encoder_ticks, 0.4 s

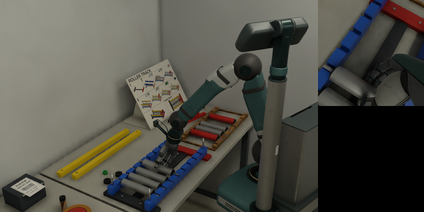R joints -30 10 130 26 112, 424 236 59, 7 68 -72, 24 -72 -65, 25, tips 15 27 124, 24 67 125, 6 67 125. Torso joints 499. Base. Camera -640 1078 955, 71 -57 -41, -63 -77 -2
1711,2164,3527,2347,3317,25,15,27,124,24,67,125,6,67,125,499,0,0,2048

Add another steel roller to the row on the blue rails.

1711,2180,3531,2327,3318,11,19,56,113,22,52,120,5,53,119,499,0,0,2048
